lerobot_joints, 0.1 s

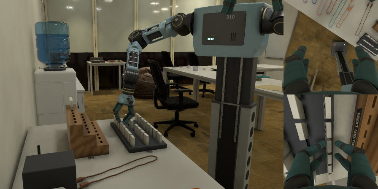R joints 19 77 -62 109 44 -53 78, 363 -392 85, 19 -12 -98, 83 -51 22, 19, tips 19 -18 131, 19 17 131, -19 18 131, -19 -18 131. L joints 138 36 -122 78 -54 98 -56, 503 232 562, 0 0 -100, 0 -100 0, 112, tips 19 66 131, 19 -66 131, -19 -66 131, -19 66 131. Torso joints 821. Base. Camera 1240 457 468, -76 -62 -20, -64 77 1
{"right_j1.pos": 19.1, "right_j2.pos": 76.7, "right_j3.pos": -62.1, "right_j4.pos": 109.1, "right_j5.pos": 44.5, "right_j6.pos": -53.0, "right_j7.pos": 78.2, "right_grip.pos": 17, "right_thumb_x.pos": 18.6, "right_thumb_y.pos": -17.8, "right_thumb_z.pos": 131.1, "right_index_x.pos": 18.6, "right_index_y.pos": 17.4, "right_index_z.pos": 131.0, "right_middle_x.pos": -18.6, "right_middle_y.pos": 17.7, "right_middle_z.pos": 131.4, "right_ring_x.pos": -18.6, "right_ring_y.pos": -18.0, "right_ring_z.pos": 130.7, "left_j1.pos": 137.9, "left_j2.pos": 36.3, "left_j3.pos": -122.0, "left_j4.pos": 78.1, "left_j5.pos": -54.0, "left_j6.pos": 98.1, "left_j7.pos": -56.5, "left_grip.pos": 100, "left_thumb_x.pos": 18.6, "left_thumb_y.pos": 66.1, "left_thumb_z.pos": 131.0, "left_index_x.pos": 18.6, "left_index_y.pos": -66.1, "left_index_z.pos": 131.0, "left_middle_x.pos": -18.6, "left_middle_y.pos": -66.1, "left_middle_z.pos": 131.0, "left_ring_x.pos": -18.6, "left_ring_y.pos": 66.1, "left_ring_z.pos": 131.0, "t1.pos": 821.3, "forward.pos": 0.0, "left.pos": 0.0, "turn_left.pos": 0.0}

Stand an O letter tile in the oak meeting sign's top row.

{"right_j1.pos": 18.6, "right_j2.pos": 75.6, "right_j3.pos": -62.5, "right_j4.pos": 107.9, "right_j5.pos": 42.9, "right_j6.pos": -52.4, "right_j7.pos": 78.7, "right_grip.pos": 17, "right_thumb_x.pos": 18.6, "right_thumb_y.pos": -17.4, "right_thumb_z.pos": 131.2, "right_index_x.pos": 18.6, "right_index_y.pos": 17.1, "right_index_z.pos": 131.1, "right_middle_x.pos": -18.6, "right_middle_y.pos": 17.6, "right_middle_z.pos": 131.5, "right_ring_x.pos": -18.6, "right_ring_y.pos": -18.1, "right_ring_z.pos": 130.6, "left_j1.pos": 137.9, "left_j2.pos": 36.3, "left_j3.pos": -122.0, "left_j4.pos": 78.0, "left_j5.pos": -54.0, "left_j6.pos": 98.1, "left_j7.pos": -56.5, "left_grip.pos": 100, "left_thumb_x.pos": 18.6, "left_thumb_y.pos": 66.1, "left_thumb_z.pos": 131.0, "left_index_x.pos": 18.6, "left_index_y.pos": -66.1, "left_index_z.pos": 131.0, "left_middle_x.pos": -18.6, "left_middle_y.pos": -66.1, "left_middle_z.pos": 131.0, "left_ring_x.pos": -18.6, "left_ring_y.pos": 66.1, "left_ring_z.pos": 131.0, "t1.pos": 821.2, "forward.pos": 0.0, "left.pos": 0.0, "turn_left.pos": 0.0}
